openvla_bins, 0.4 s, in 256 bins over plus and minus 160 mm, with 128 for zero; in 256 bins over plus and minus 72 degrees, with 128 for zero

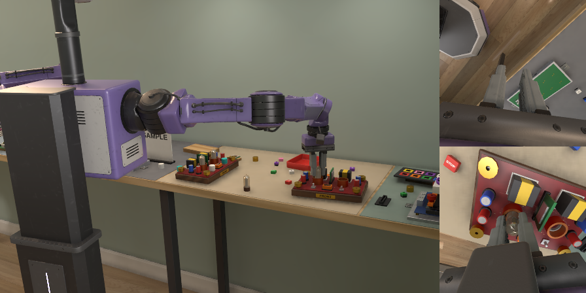R 318 80 1575, 5 96 28, 100 -7 6, 19. L -542 -63 1825, 6 96 27, -3 -27 96, 23. Base. Camera 600, -5 -96 -28

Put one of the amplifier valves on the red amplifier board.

128 136 130 128 128 128 0 128 128 128 128 128 128 64 128 128 128
